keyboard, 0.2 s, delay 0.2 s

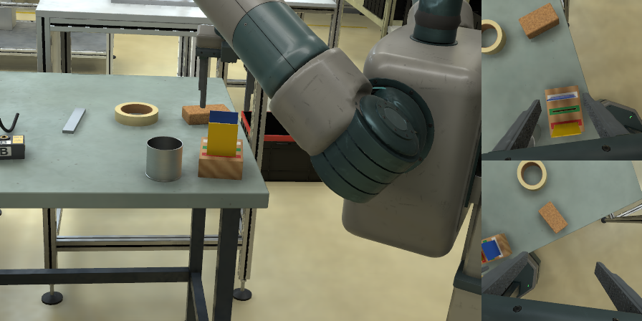R 60 373 1677, 0 100 0, 43 0 90, 128. L 7 498 1428, 0 97 26, 100 0 1, 80. Camera 634, 3 40 91, 100 -8 0

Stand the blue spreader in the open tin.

L> f11 w3
